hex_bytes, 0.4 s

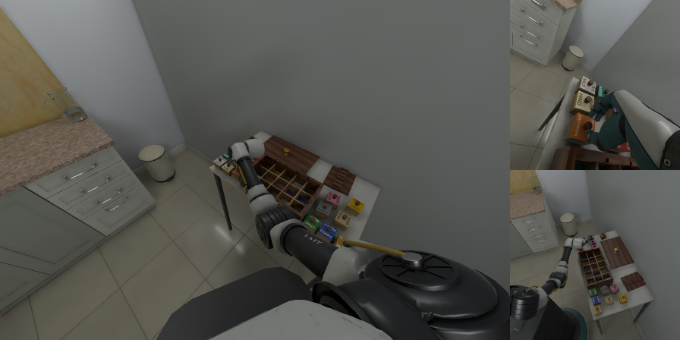R -84 620 592, -3 100 4, -59 -5 81, 22, tips 15 28 124, 24 65 125, 7 65 125, -10 40 66, -21 39 59. Base. Camera 699, 0 74 68, 100 0 0

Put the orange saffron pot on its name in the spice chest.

7EE7F08C3800803828C3E800800800800800800800800800800800800800800800800800800
